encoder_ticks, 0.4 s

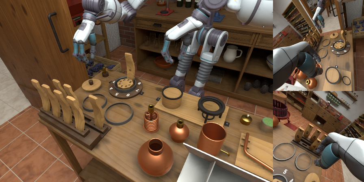R joints 44 27 -35 100 32 -76 19, 739 -108 257, 5 2 -100, 94 33 5, 26, tips 21 35 153, 30 81 155, 6 81 154. L joints 38 68 -46 136 49 -63 33, 475 210 284, 0 0 -100, -87 50 0, 25, tips 21 -36 153, 30 -81 155, 6 -80 155. Torso joints 569. Base. Camera 996 644 654, -44 -63 -64, -79 61 -6
2553,2360,1651,3186,2417,1179,2260,26,21,35,153,30,81,155,6,81,154,2480,2823,1530,3597,2606,1329,2423,25,21,-36,153,30,-81,155,6,-80,155,569,0,0,2048

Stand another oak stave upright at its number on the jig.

2669,2289,1649,2933,2449,1273,2148,25,21,35,153,30,81,155,6,80,154,2479,2824,1530,3597,2607,1331,2423,25,21,-35,153,30,-81,155,6,-80,155,569,0,0,2048
